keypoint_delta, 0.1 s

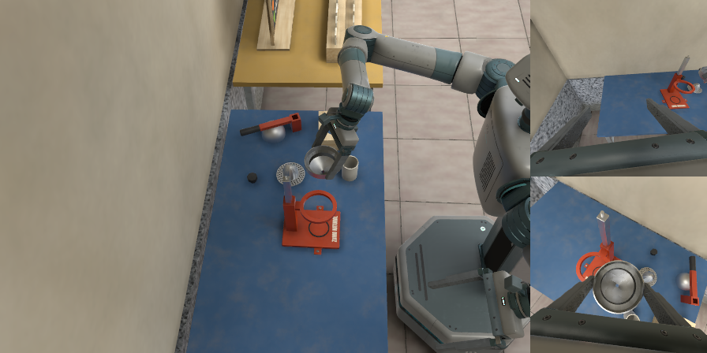R 47 1314 931, -37 92 -11, -28 0 96, 111. L 271 1172 390, -80 59 8, 5 -6 100, 128. Base. Camera 1581, -8 83 56, 100 10 0

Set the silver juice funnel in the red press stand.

R485500440514500499490500481 L500500500500500500500500500
